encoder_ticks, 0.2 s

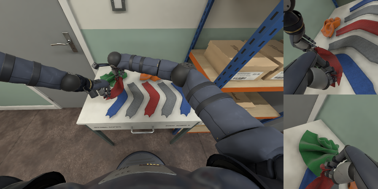R joints 83 -2 -88 64 -130 69 -119, 641 119 902, 1 0 -100, 98 20 1, 0, tips 16 37 125, 22 50 126, 7 49 126, -12 47 121, -28 49 109. L joints -45 145 20 123 34 -12 88, 485 166 903, 3 -2 -100, -79 62 -3, 0, tips 15 -37 125, 22 -50 126, 5 -48 126, -12 -47 122, -28 -49 109. Torso joints 643. Base. Head -5 52. Camera 125 -6 1348, 61 -5 -79, -9 -100 0
2991,2025,1049,2781,569,2829,700,0,16,37,125,22,50,126,7,49,126,-12,47,121,-28,49,109,1538,3700,2274,3447,2432,1911,3054,0,15,-37,125,22,-50,126,5,-48,126,-12,-47,122,-28,-49,109,643,0,0,2048,1991,2639

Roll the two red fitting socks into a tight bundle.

2991,2025,1049,2780,569,2829,700,0,20,76,105,18,28,115,5,37,119,-12,47,122,-28,50,109,1538,3700,2274,3447,2432,1912,3054,0,20,-76,105,19,-29,114,5,-37,119,-12,-46,122,-27,-49,109,643,0,0,2040,1992,2639
